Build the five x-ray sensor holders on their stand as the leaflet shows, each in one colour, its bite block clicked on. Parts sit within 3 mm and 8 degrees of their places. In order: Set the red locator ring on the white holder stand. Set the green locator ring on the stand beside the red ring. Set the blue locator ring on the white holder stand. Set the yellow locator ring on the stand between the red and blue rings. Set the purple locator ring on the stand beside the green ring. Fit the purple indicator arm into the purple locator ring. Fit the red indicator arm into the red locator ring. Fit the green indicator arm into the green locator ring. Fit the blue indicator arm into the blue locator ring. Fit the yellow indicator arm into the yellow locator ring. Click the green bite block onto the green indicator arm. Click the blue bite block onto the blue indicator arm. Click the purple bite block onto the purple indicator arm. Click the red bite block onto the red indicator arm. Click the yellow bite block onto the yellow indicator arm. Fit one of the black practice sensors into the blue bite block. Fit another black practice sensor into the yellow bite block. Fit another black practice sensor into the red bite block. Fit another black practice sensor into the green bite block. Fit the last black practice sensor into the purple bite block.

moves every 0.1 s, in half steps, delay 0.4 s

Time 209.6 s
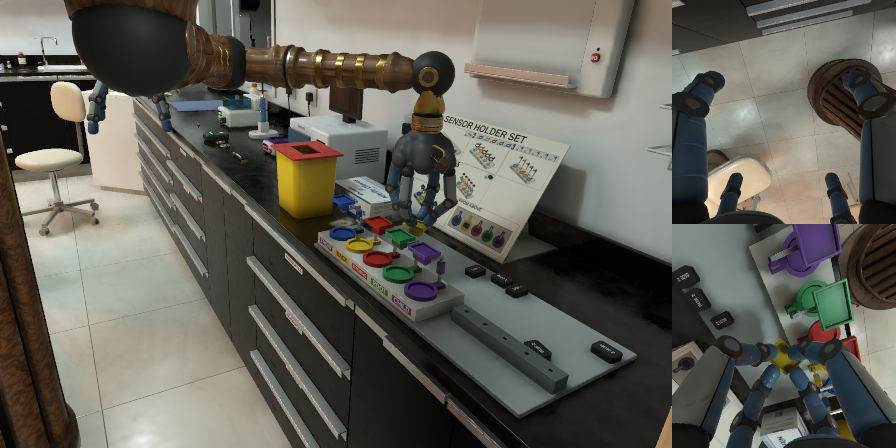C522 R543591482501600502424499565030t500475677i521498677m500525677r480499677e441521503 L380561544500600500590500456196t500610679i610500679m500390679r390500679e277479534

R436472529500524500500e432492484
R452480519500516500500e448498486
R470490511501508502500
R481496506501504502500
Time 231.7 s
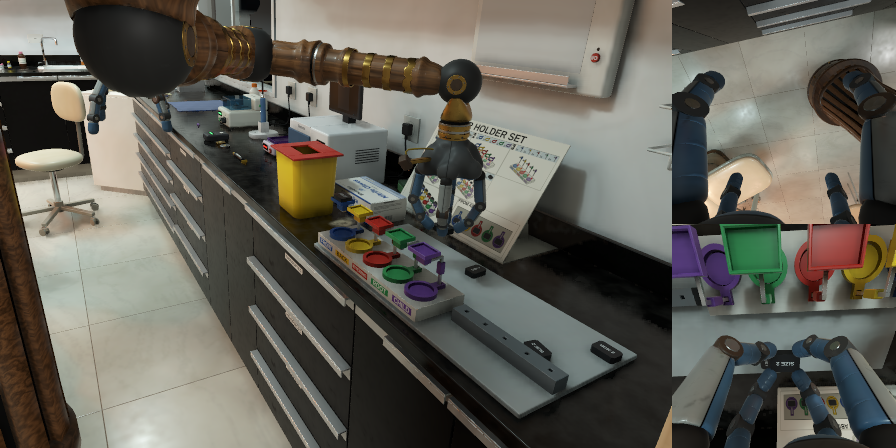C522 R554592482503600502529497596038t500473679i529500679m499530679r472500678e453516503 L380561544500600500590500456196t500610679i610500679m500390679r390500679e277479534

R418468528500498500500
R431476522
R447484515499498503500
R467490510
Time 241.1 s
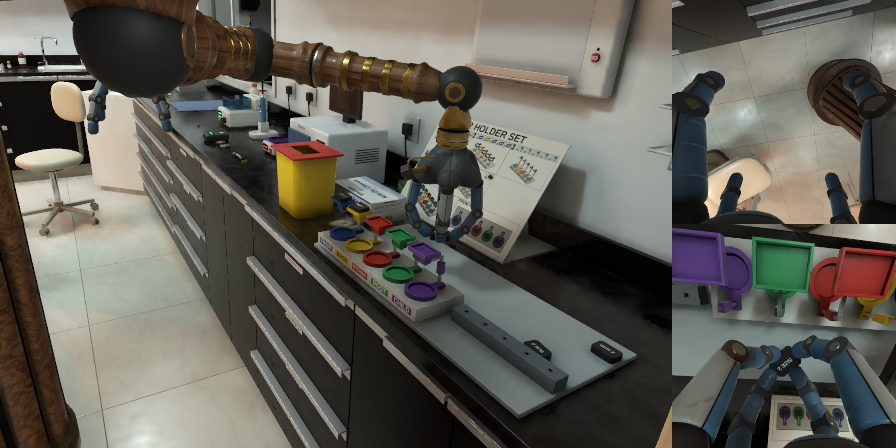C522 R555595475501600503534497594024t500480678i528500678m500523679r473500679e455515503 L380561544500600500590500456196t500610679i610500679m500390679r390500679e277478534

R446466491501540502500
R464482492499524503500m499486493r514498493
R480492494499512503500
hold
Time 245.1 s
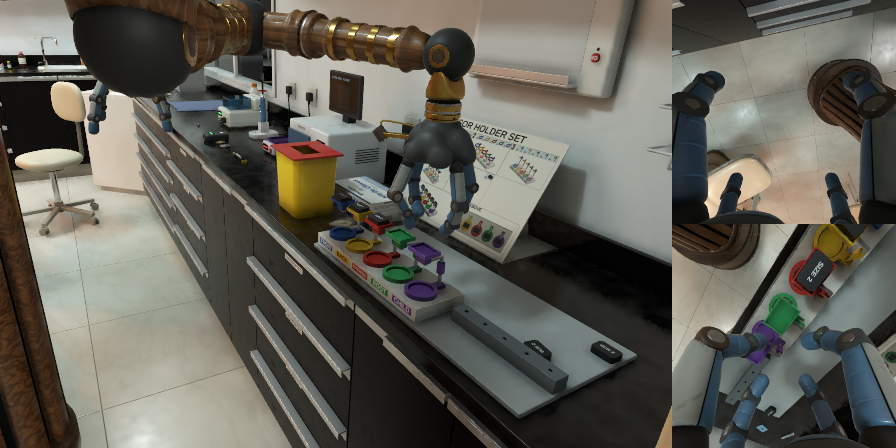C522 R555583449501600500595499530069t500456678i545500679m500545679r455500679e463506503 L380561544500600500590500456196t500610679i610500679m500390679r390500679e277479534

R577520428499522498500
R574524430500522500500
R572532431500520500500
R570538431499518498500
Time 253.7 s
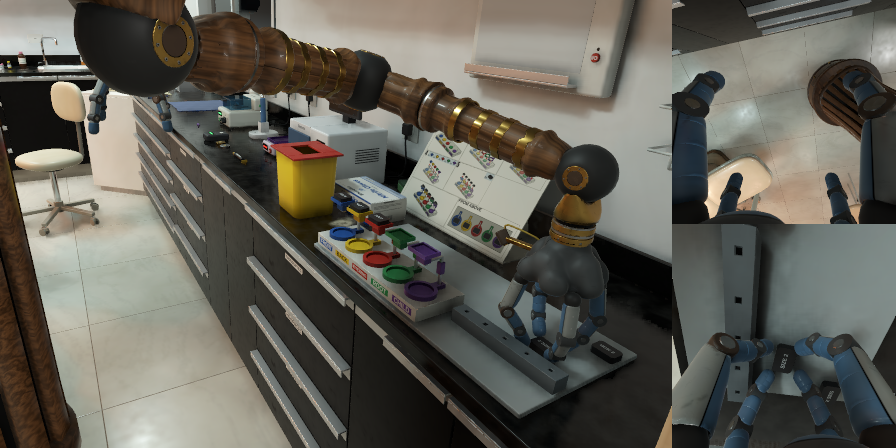C522 R592619413500600500599500489047t500467679i533500679m500533679r467500679e515526479 L380561543500600500590500456196t500610679i610500679m500390679r390500679e277478534

R523498512
R520498511
R511498506e503510497
R503492501
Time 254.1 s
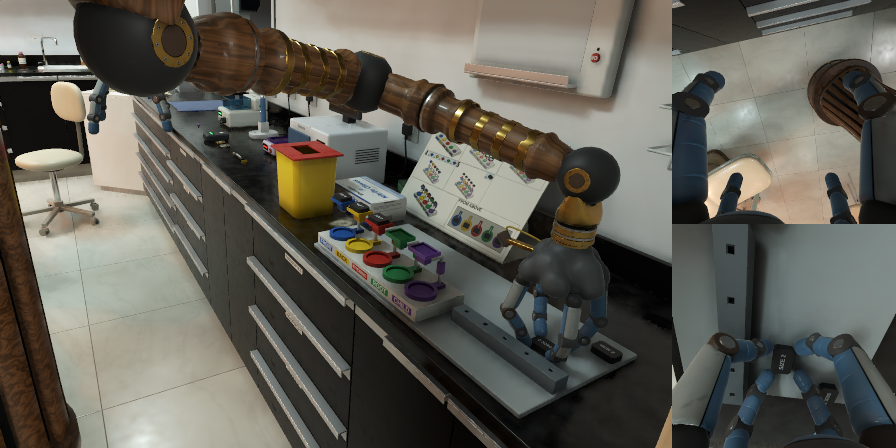C522 R594619415500600500599500489047t500467679i533500679m500533679r467500679e515526478 L380561544500600500590500456196t500610679i610500679m500390679r390500679e277478534

R497484499
R497474499
R499472498
R499480498
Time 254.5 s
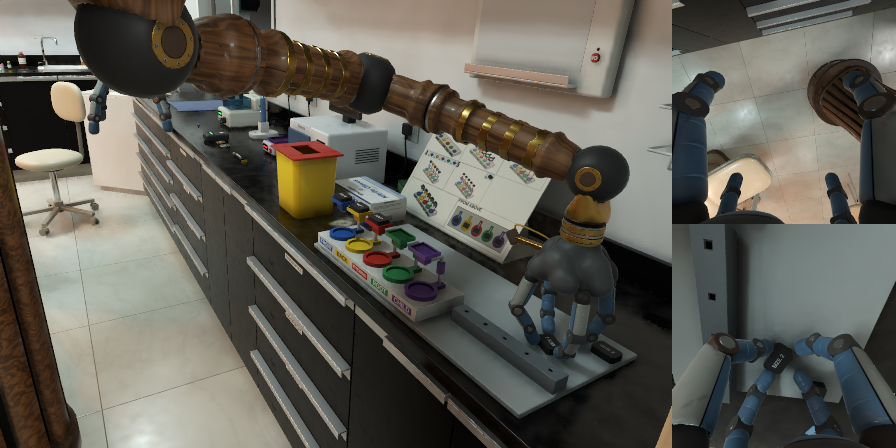C522 R597619416500600500599500489047t500467679i533500679m500533679r467500679e516527477 L380561543500600500590500456196t500610679i610500679m500390679r390500679e277479534

hold
hold
hold
R499488498500494500500
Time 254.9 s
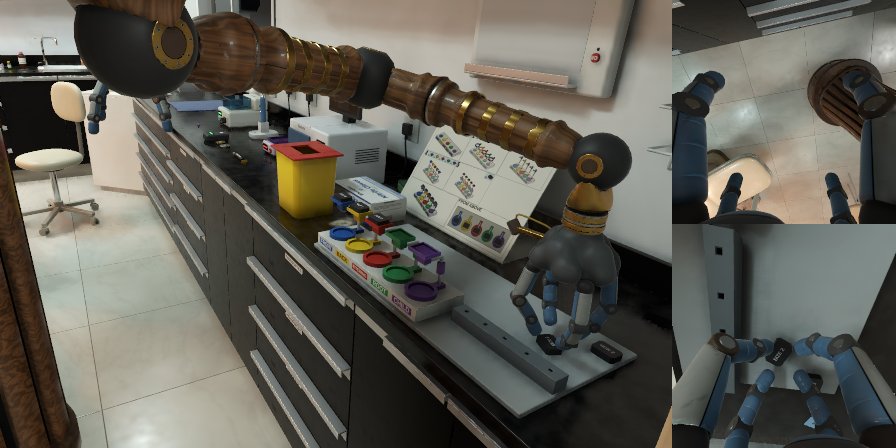C522 R597614416500600500599500489047t500467679i533500679m500533679r467500679e516524478 L380561543500600500590500456196t500610679i610500679m500390679r390500679e277479534

R501478497502486499500
R503474497502476499500
R504476494500468500500
R507482490500466500500
R510488489500466500500
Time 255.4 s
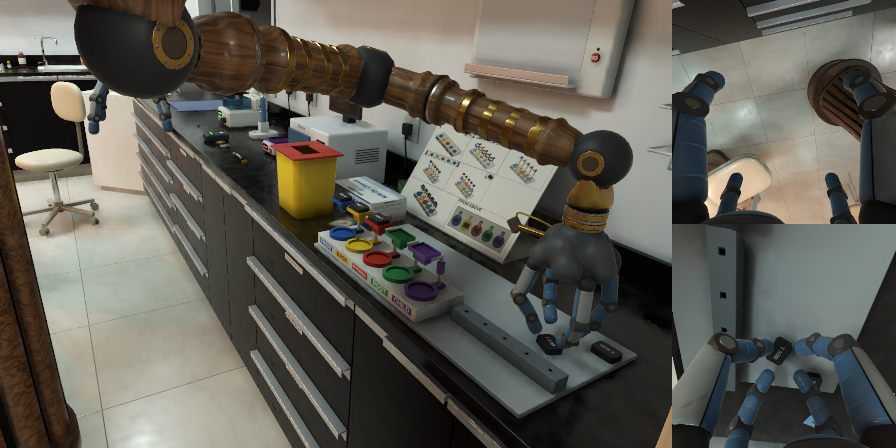C522 R598612416500600500600500495047t500467679i533500679m500533679r467500679e516523478 L380561544500600500590500456196t500610679i610500679m500390679r390500679e277479534

R514490487500466500500
R515492485500468500500
R515496485500474500500
R512496488500482500500
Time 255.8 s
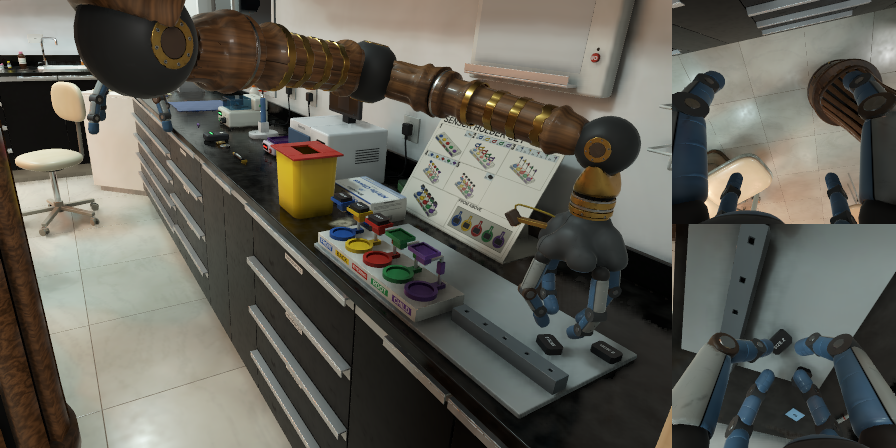C522 R599608415500600500598500520047t500467679i533500679m500533679r467500679e518522477 L380561544500600500590500456196t500610679i610500679m500390679r390500679e277479534

R506498493500492500500
R501498497500498500500
hold
hold
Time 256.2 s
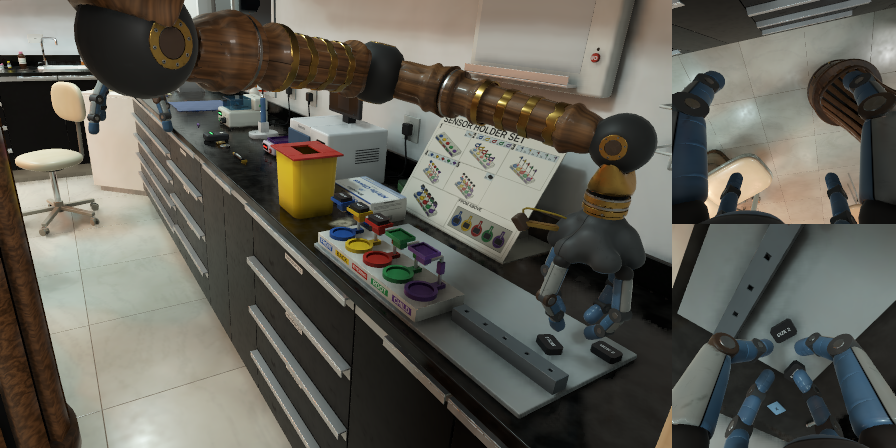C522 R602607412500600500592500538047t500467679i533500679m500533679r467500679e521522474 L380561543500600500590500456196t500610679i610500679m500390679r390500679e277479534

R494492501500502500500
R490490502500506500500
R485502505500514500500
R479516507500524500500
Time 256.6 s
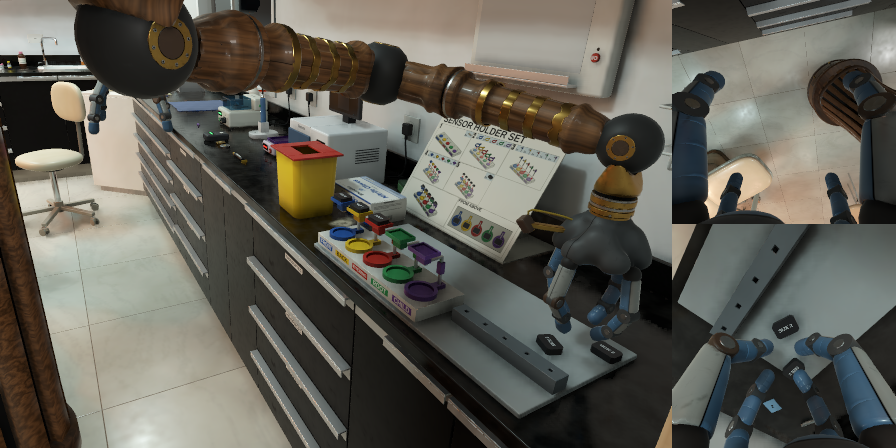C522 R603607412500600500591500541047t500467679i533500679m500533679r467500679e521522474 L380561543500600500590500456196t500610679i610500679m500390679r390500679e277479534

R477524508500528500500
R477524508500528500500
R479522507500526500500
R481522506500520500500e484518509
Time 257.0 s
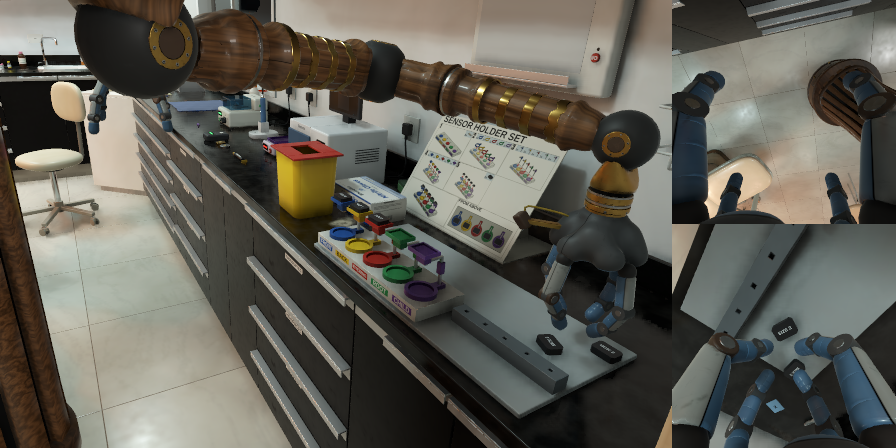C522 R601607413500600500594500533047t500467679i533500679m500533679r467500679e519522476 L380561543500600500590500456196t500610679i610500679m500390679r390500679e277479534

R488522503500510500500
R494522501
R497520499
R499518498502500499500
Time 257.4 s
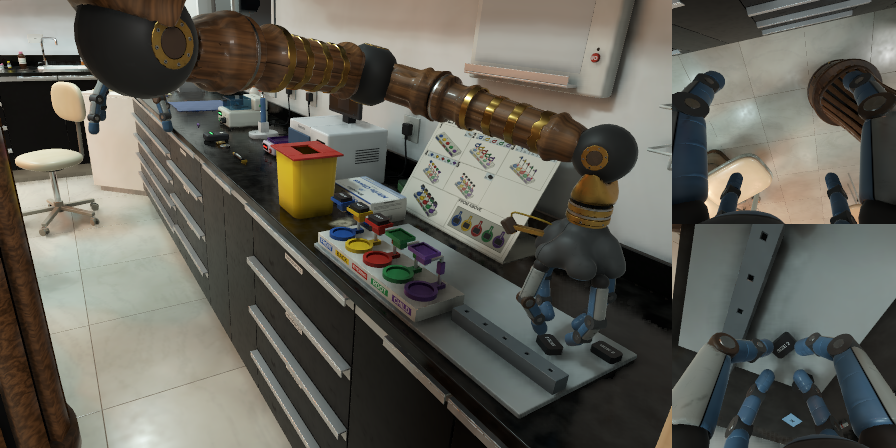C522 R596612415500600500599500513047t500467679i533500679m500533679r467500679e516524478 L380561544500600500590500456196t500610679i610500679m500390679r390500679e277479534

R499512498
R499506498t500503500i498500500m500497500r503500500
R499502498t500505500i496500500m500495500r505500500
R499502498t500505500m500495500r506500500
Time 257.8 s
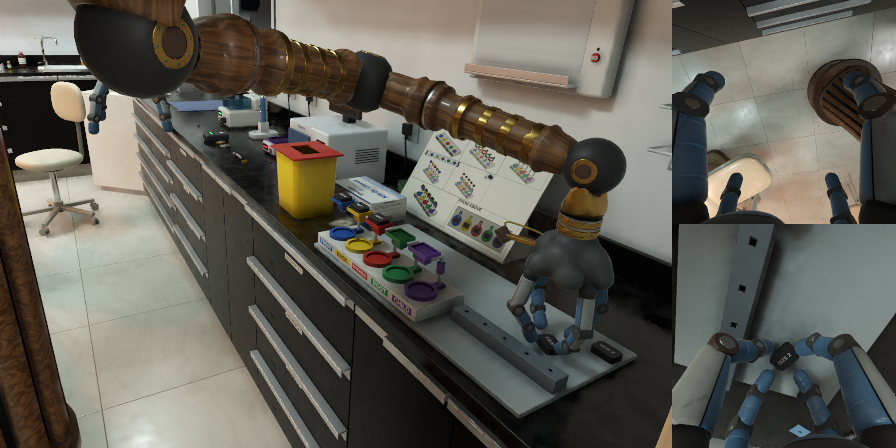C522 R595617416500600500599500510047t500467679i533500679m500533679r467500679e515527478 L380561544500600500590500456196t500610679i610500679m500390679r390500679e277479534

Rt500505500i495500500m500495500r506500500
Rt500505500i495500500m500495500r506500500
Rt500505500i501500500m500495500r501500499
Rt500505500i501500500m500494500r500500499
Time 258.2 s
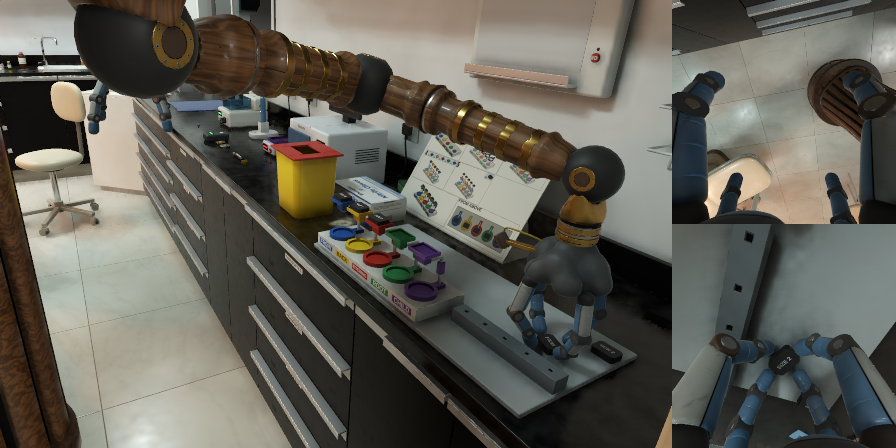C522 R595619416500600500599500510039t500471679i530500679m500530679r471500679e515527478 L380561543500600500590500456196t500610679i610500679m500390679r390500679e277479534

Rt500505500m500494500
Rt500503500m500494500
Rt500503498i493500497m500495497r507500497
Rt500507495i488500494m500489493r513500494
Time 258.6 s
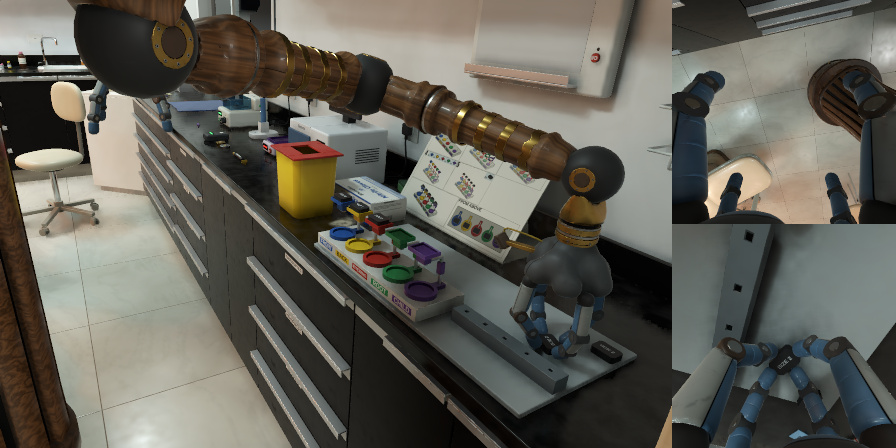C522 R595619416500600500599500510028t500477679i530500679m500524679r472500680e515527478 L380561543500600500590500456196t500610679i610500679m500390679r390500679e277479534

R499498498i488500495
R499488498500498500500i490500496r511500495
R497472499500494500500
R491454504500478500500
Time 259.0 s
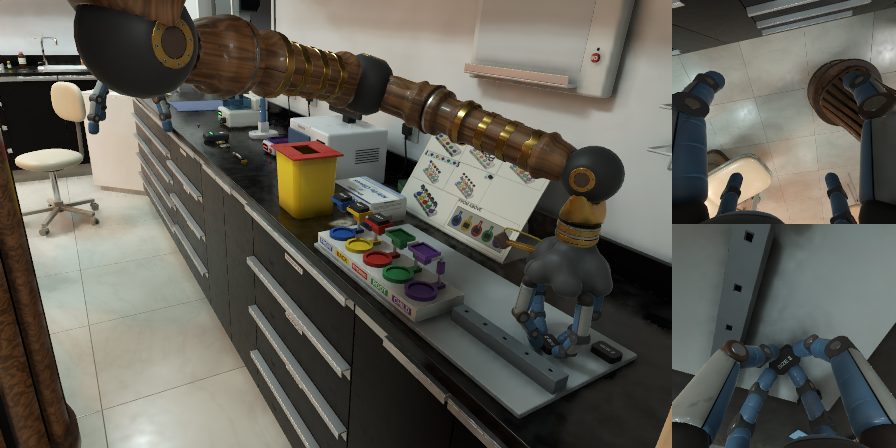C522 R595619416500600500599500510025t500478679i529500679m500522679r473500679e515527478 L380561544500600500590500456196t500610679i610500679m500390679r390500679e277479534

R483442510500458500500
R467436519498440501500
R454438529498426501500t500508496i488500495m500488494r513500495e451484537
R449448534499420503500t500509495i487500494m500486493r514500494e445490538
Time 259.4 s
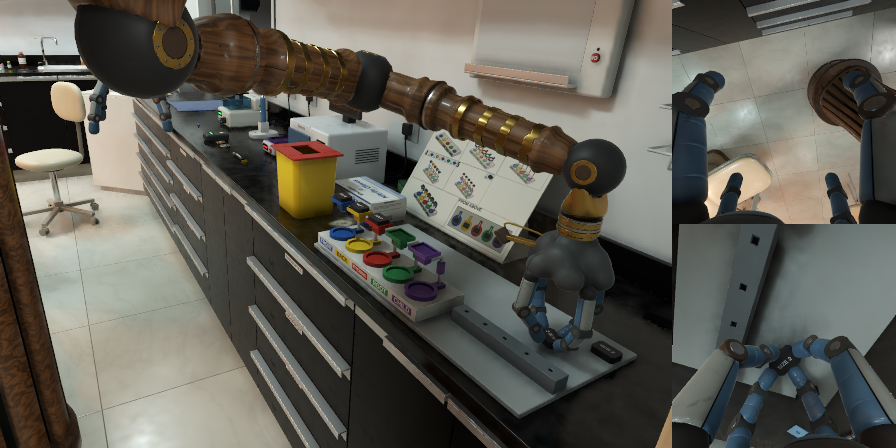C522 R594612417500600500597500523024t500478678i529500678m500522679r473500678e514524479 L380561543500600500590500456196t500610679i610500679m500390679r390500679e277479534

R447458534499418503500t500510495i486500494m500486492r515500493e447496533
R449464534498418501500
R450470531498418501500
R452470530499418503500m499486493
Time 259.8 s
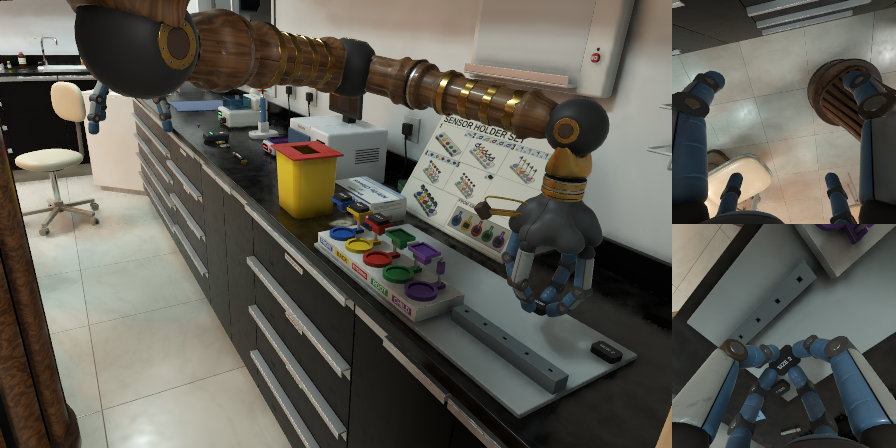C522 R584600423500600499570500572024t500478678i529500678m500522679r473500679e505520486 L380561544500600500590500456196t500610679i610500679m500390679r390500679e277479534

R452472530499418503500
R452476530498418501500e441502524
R452476530498418501500e443508519
R454476529498418501500e442508517
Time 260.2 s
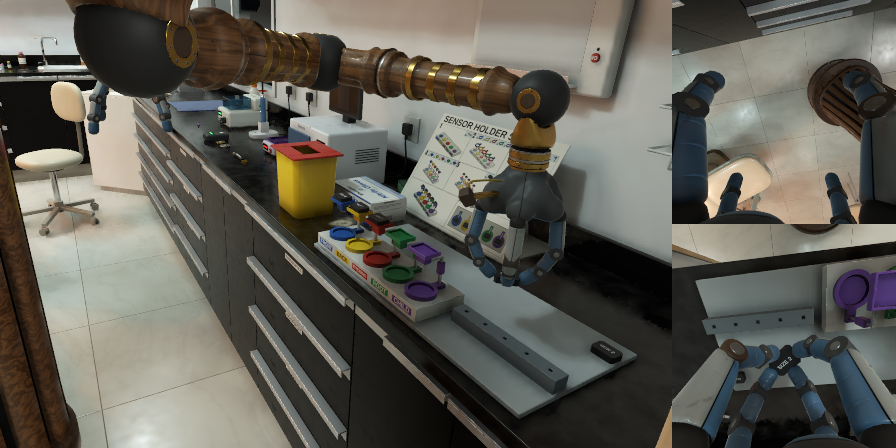C522 R575593430501600499521501598024t500479678i529500678m500522678r473500678e492519493 L380561544500600500590500456196t500610679i610500679m500390679r390500679e277479534

R454478529500418500500
R452480530501418502500
R452478530498418501500
R450480531498418501500
